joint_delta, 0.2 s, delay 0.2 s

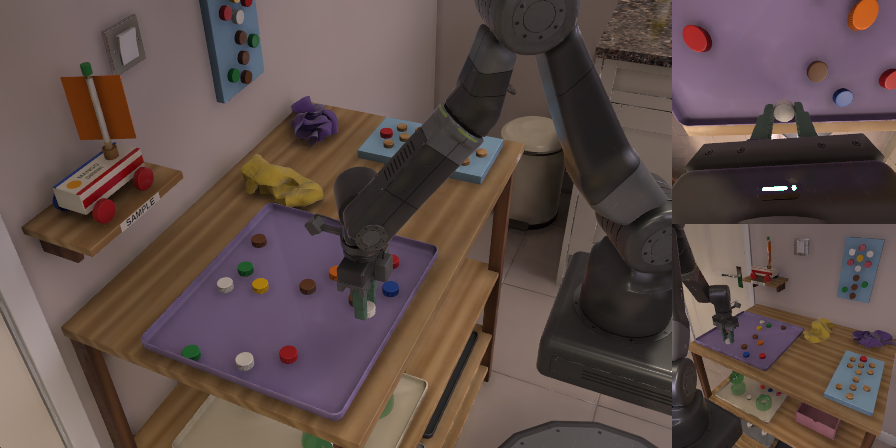R joints -34 39 100 0 41 31, 452 187 900, 0 0 -100, 5 -100 0, 29. Torso joints 482. Base. Camera 60 966 1750, 39 -69 -61, -89 -45 -6

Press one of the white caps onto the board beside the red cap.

R597448491500562403471 B500500500
